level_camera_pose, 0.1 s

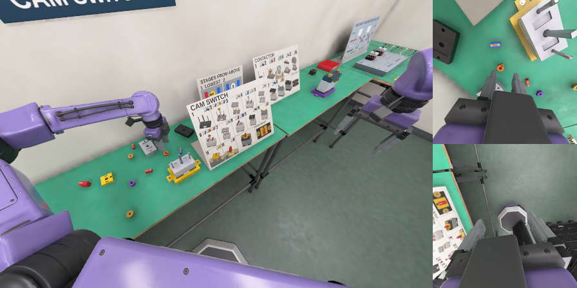R 426 328 289, 0 100 0, 65 0 -76, 94. L -231 491 402, 0 100 -1, -16 -1 -99, 35. Base. Camera 586, 0 77 63, 100 0 0
R606582322500600500565500424094 L442623350500600499484499401035 B500500500

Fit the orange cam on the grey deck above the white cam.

R607582322 L438633354500600500454500411035
